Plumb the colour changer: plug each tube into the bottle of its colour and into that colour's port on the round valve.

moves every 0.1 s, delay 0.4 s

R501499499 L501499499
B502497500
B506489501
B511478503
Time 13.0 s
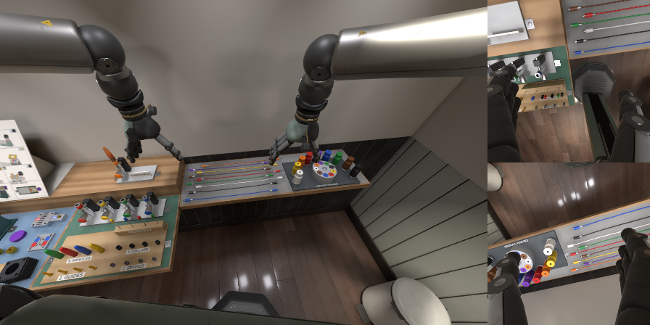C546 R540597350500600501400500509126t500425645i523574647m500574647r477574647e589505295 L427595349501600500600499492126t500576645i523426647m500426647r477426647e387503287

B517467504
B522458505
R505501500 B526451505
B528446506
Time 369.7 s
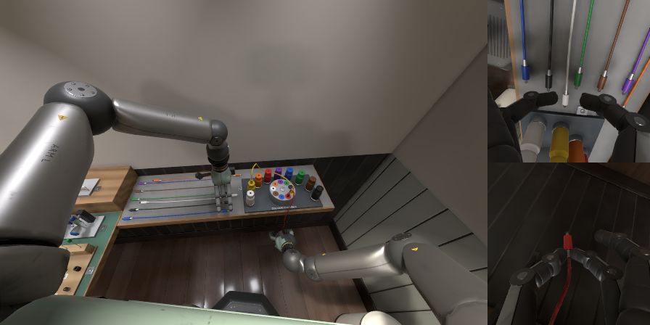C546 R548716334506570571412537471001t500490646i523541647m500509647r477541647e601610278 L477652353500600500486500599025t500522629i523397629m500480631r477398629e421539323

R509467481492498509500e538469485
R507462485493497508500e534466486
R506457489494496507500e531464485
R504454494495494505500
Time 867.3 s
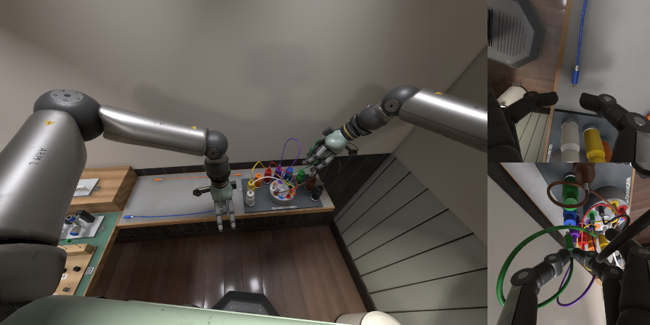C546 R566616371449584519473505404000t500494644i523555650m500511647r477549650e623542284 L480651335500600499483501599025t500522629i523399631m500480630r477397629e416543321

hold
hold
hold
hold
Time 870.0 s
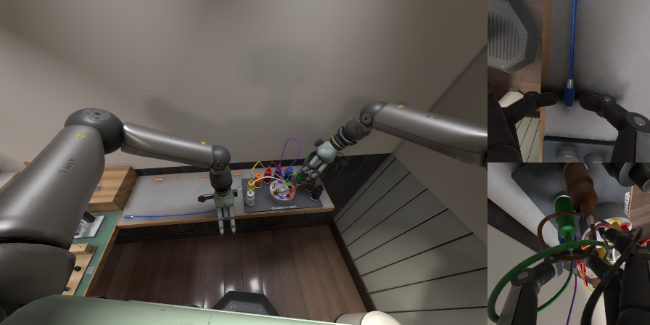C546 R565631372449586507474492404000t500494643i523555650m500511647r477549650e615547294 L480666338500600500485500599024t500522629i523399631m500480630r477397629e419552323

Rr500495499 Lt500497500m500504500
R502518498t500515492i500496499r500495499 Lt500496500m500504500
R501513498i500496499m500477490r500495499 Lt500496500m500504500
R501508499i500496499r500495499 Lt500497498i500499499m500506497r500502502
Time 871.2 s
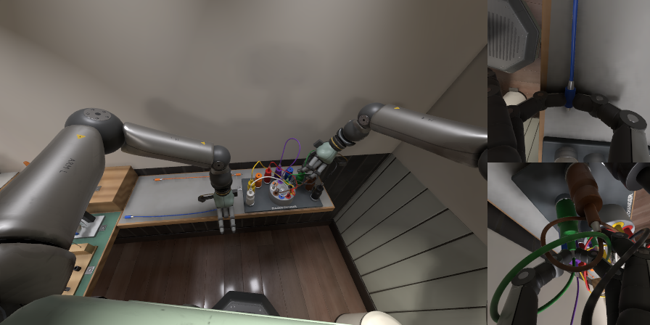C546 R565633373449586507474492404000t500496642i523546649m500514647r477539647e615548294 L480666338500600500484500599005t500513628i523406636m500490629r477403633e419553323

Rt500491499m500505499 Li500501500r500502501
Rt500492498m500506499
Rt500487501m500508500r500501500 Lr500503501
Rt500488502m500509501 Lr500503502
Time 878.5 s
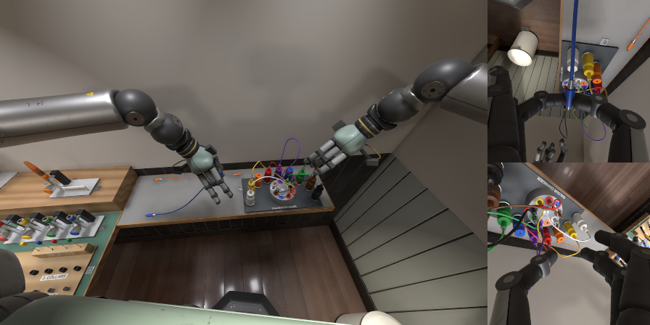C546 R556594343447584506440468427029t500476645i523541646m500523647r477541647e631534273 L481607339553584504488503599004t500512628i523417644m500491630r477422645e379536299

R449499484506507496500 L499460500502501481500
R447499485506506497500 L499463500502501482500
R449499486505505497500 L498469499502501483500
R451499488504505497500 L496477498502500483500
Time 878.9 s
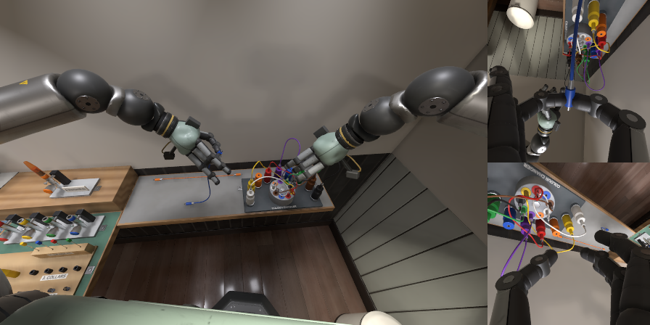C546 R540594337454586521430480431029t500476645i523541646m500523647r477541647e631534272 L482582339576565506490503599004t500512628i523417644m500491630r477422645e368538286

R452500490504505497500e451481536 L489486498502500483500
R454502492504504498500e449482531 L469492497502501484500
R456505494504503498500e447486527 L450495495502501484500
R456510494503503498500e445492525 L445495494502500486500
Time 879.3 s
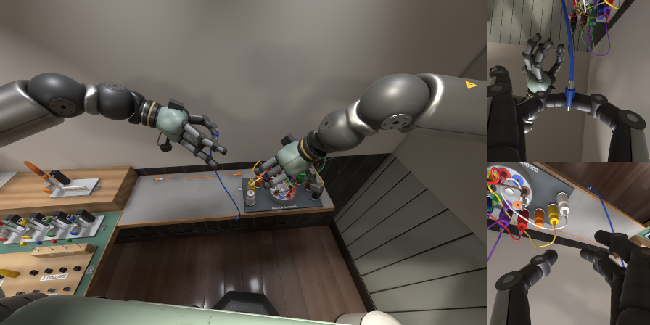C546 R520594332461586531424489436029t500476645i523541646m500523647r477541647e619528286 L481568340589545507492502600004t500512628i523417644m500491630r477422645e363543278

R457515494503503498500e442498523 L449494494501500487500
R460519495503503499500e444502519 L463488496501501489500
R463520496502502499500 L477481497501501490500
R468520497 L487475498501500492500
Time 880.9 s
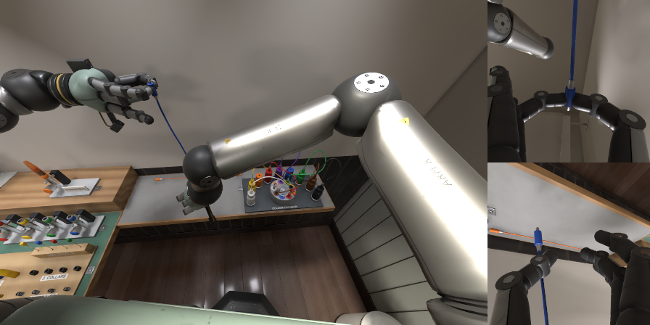C546 R460623328471585543417500444029t500476645i523541646m500523647r477541647e547532313 L453535338600500508492500600004t500512628i523417644m500491630r477422645e355550253

hold
R502499499 L502499498
L503499497
R502499499
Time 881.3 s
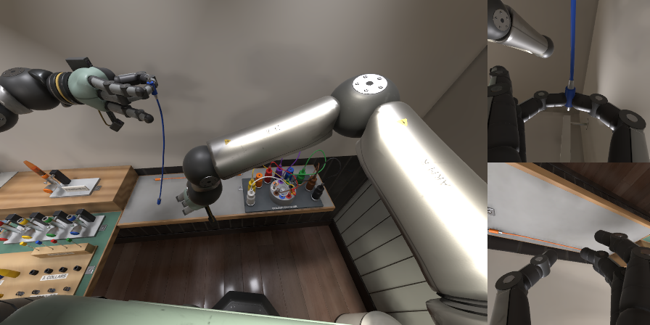C546 R460623328470585543418500443029t500476645i523541646m500523647r477541647e547533313 L453535338600500508492500600004t500512628i523417644m500491630r477422645e355550253

R502499499 L502499498
hold
hold
hold
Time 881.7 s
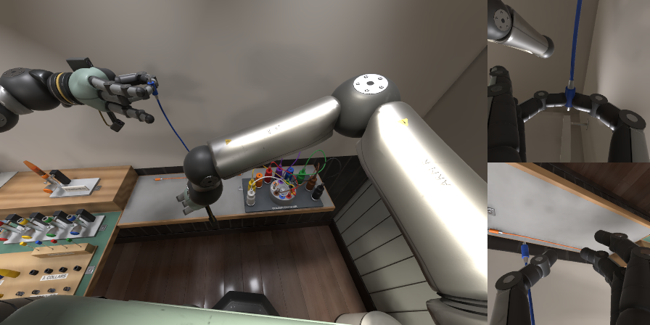C546 R460623328470585543418500443029t500476645i523541646m500523647r477541647e547533313 L453535337600500508492500600004t500512628i523417644m500491630r477422645e355550253

hold
hold
hold
hold
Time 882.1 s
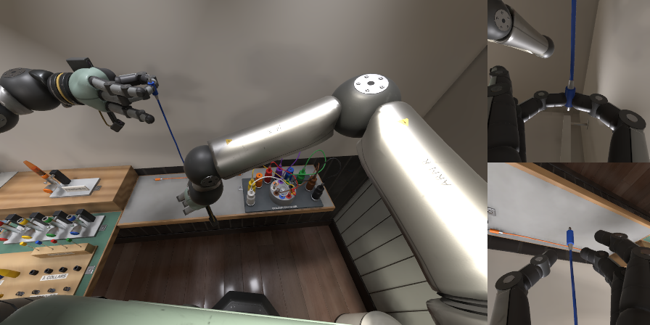C546 R460623328470585543418500443029t500476645i523541646m500523647r477541647e548533313 L453535337600500508492500600004t500512628i523417644m500491630r477422645e355550253

hold
hold
hold
hold
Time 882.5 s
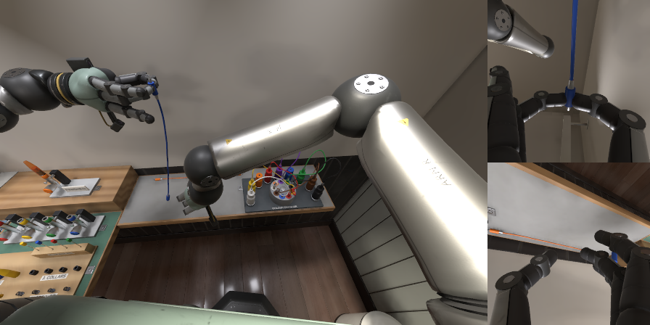C546 R460623328470585543418500443029t500476645i523541646m500523647r477541647e548533313 L453535337600500508492500600004t500512628i523417644m500491630r477422645e355550253

hold
hold
hold
hold
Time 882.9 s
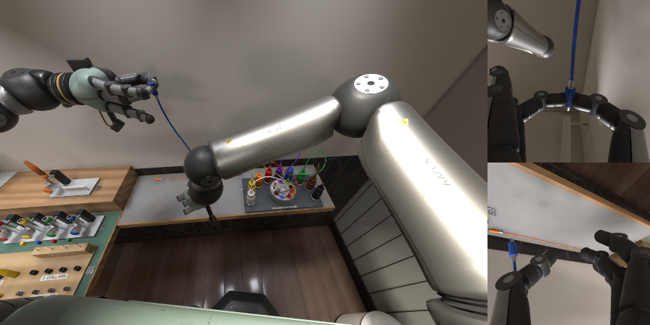C546 R460623328470585543418500443029t500476645i523541646m500523647r477541647e548533313 L453535337600500508492500600004t500512628i523417644m500491630r477422645e355550253

hold
hold
hold
hold
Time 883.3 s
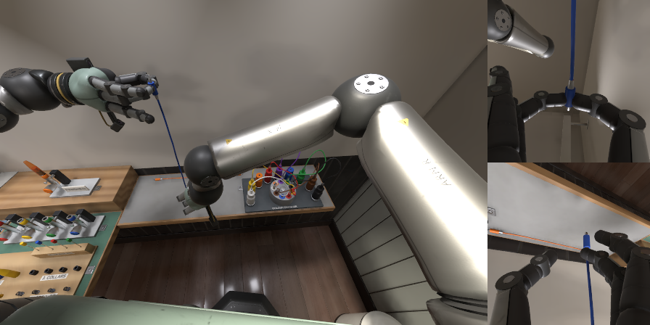C546 R460623328470585543418500443029t500476645i523541646m500523647r477541647e548533313 L453535337600500508492500600004t500512628i523417644m500491630r477422645e355550253

hold
hold
hold
hold
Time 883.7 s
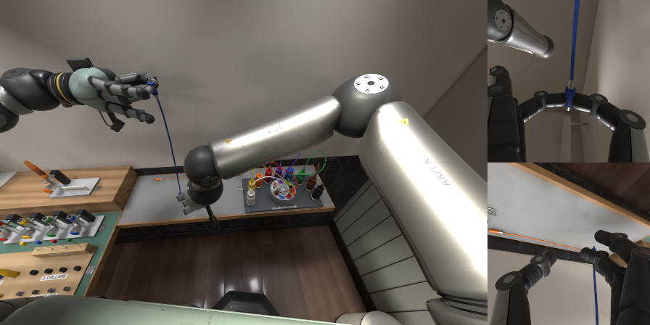C546 R460623328470585543418500443029t500476645i523541646m500523647r477541647e548533313 L453535337600500508492500600004t500512628i523417644m500491630r477422645e355550253

hold
hold
hold
hold
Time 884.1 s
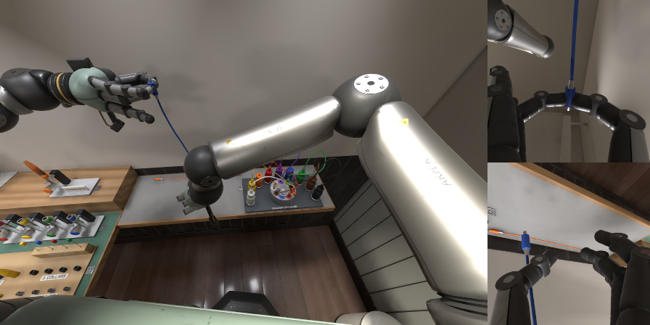C546 R460623328470585543418500443029t500476645i523541646m500523647r477541647e548533313 L453535337600500508492500600004t500512628i523417644m500491630r477422645e355550253

hold
Lm500527478
hold
hold
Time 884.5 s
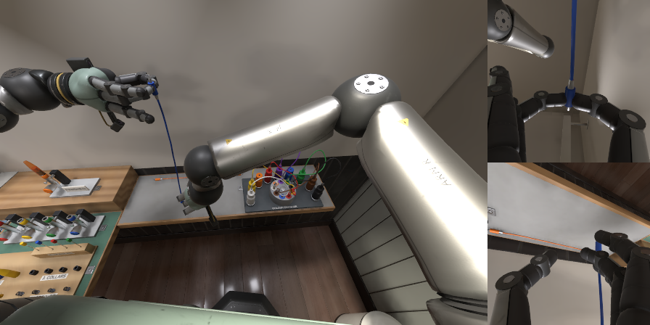C546 R460623328470585543418500443029t500476645i523541646m500523647r477541647e548533313 L453535337600500508492500600004t500512628i523417644m500491630r477422645e355550253

hold
hold
hold
hold
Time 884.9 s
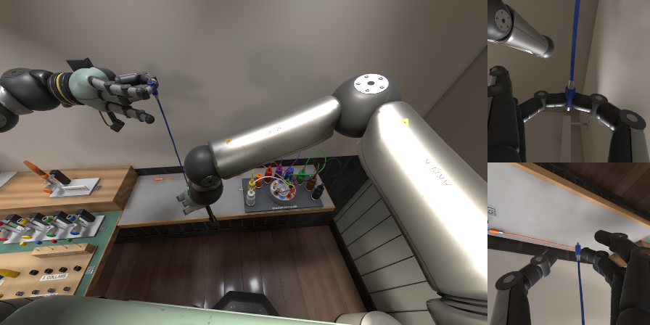C546 R460623328470585543418500443029t500476645i523541646m500523647r477541647e548533313 L453535337600500508492500600004t500512628i523417644m500491630r477422645e355550253

hold
hold
hold
hold
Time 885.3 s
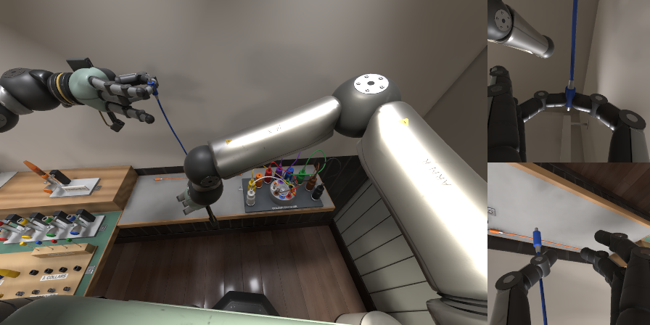C546 R460623328470585543418500443029t500476645i523541646m500523647r477541647e548533313 L453535337600500508492500600004t500512628i523417644m500491630r477422645e355550253

hold
hold
hold
hold
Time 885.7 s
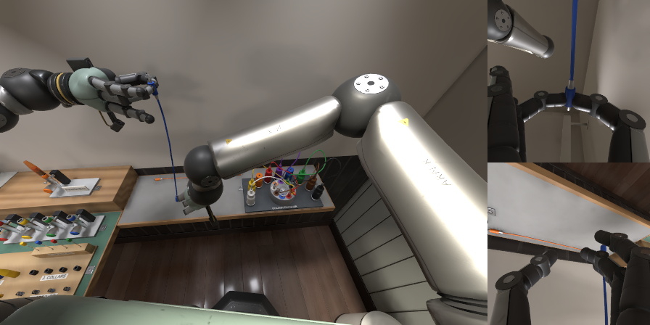C546 R460623328470585543418500443029t500476645i523541646m500523647r477541647e548533313 L453535337600500508492500600004t500512628i523417644m500491630r477422645e355550253

hold
hold
hold
hold
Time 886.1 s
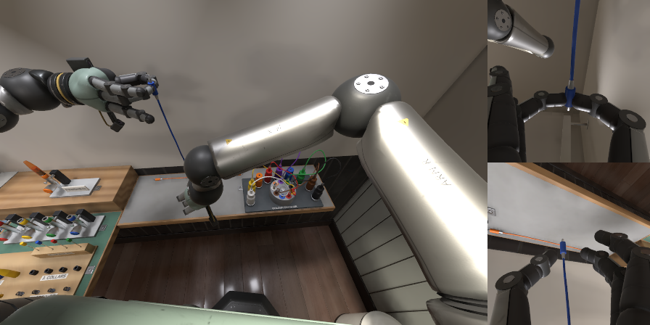C546 R460623328470585543418500443029t500476645i523541646m500523647r477541647e548533313 L453535337600500508492500600004t500512628i523417644m500491630r477422645e355550253

hold
hold
hold
hold
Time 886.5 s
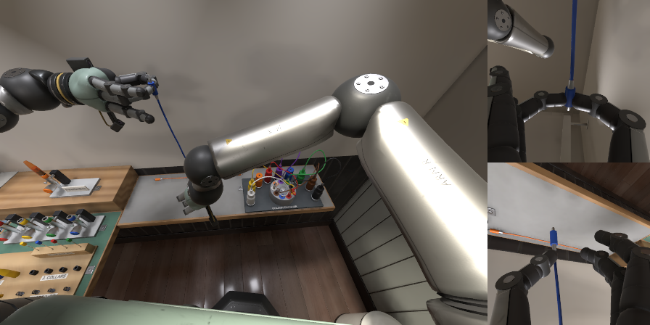C546 R460623328470585543418500443029t500476645i523541646m500523647r477541647e548533313 L453535337600500508492500600004t500512628i523417644m500491630r477422645e355550253

hold
hold
hold
hold
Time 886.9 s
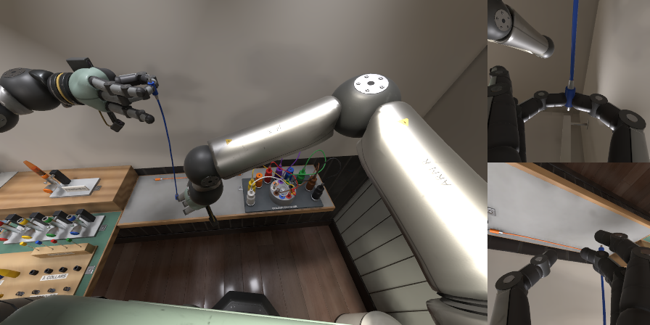C546 R460623328470585543418500443029t500476645i523541646m500523647r477541647e548533313 L453535337600500508492500600004t500512628i523417644m500491630r477422645e355550253

hold
hold
hold
hold
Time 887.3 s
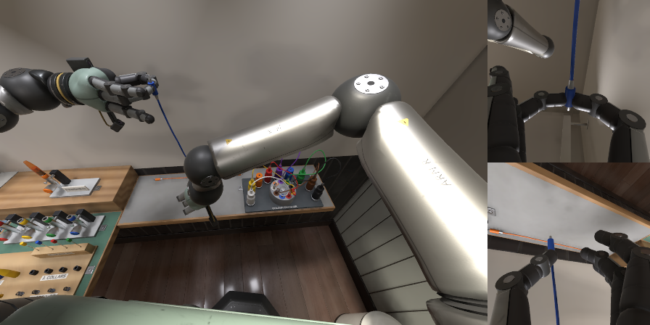C546 R460623328470585543418500443029t500476645i523541646m500523647r477541647e548533313 L453535337600500508492500600004t500512628i523417644m500491630r477422645e355550253

hold
hold
hold
hold
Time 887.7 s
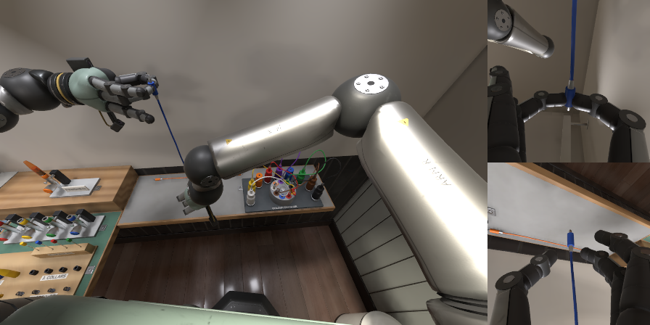C546 R460623328470585543418500443029t500476645i523541646m500523647r477541647e548533313 L453535337600500508492500600004t500512628i523417644m500491630r477422645e355550253

hold
hold
hold
hold
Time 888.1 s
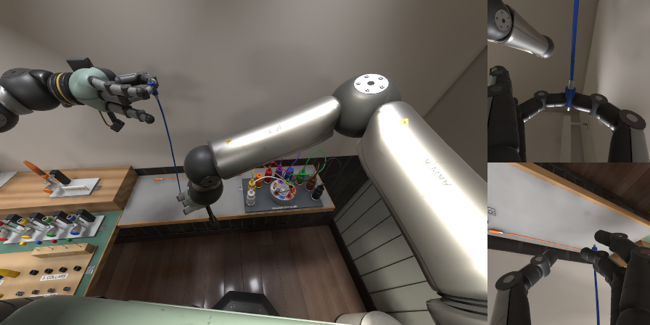C546 R460623328470585543418500443029t500476645i523541646m500523647r477541647e548533313 L453535337600500508492500600004t500512628i523417644m500491630r477422645e355550253

hold
hold
hold
hold
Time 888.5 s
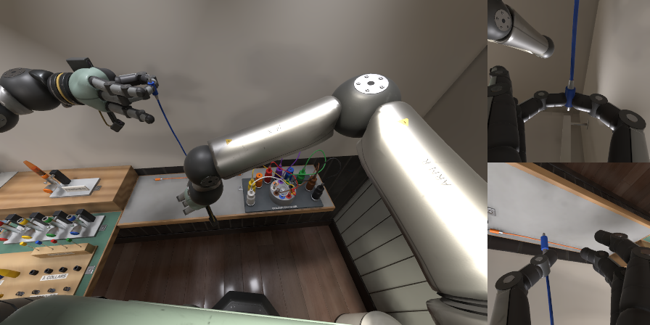C546 R460623328470585543418500443029t500476645i523541646m500523647r477541647e548533313 L453535337600500508492500600004t500512628i523417644m500491630r477422645e355550253

hold
hold
hold
hold
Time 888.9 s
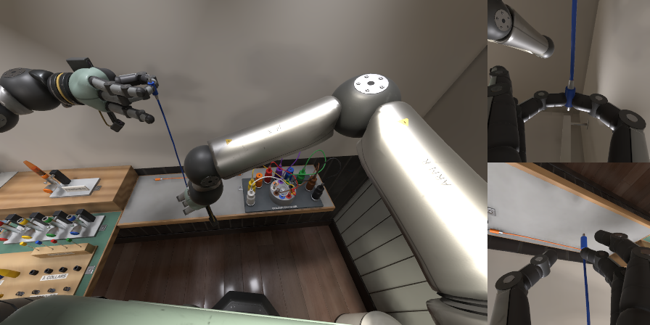C546 R460623328470585543418500443029t500476645i523541646m500523647r477541647e548533313 L453535337600500508492500600004t500512628i523417644m500491630r477422645e355550253

hold
hold
hold
hold
